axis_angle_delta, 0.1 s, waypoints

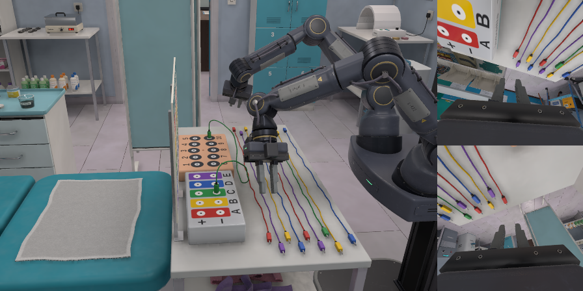R 566 -410 137, -1 -61 -79, 97 -21 15, 22. L 561 264 137, 0 61 -79, -98 -18 -13, 22. Base. Camera 765 1123 672, -8 -90 -43, -100 8 1

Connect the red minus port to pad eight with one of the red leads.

right position: -0.3 -1.0 -2.8; rotation: -0.75 0.47 0.46 11.9
left position: -0.4 0.6 -2.8; rotation: 0.81 0.41 -0.41 11.1
base: 0.0 0.0 0.0
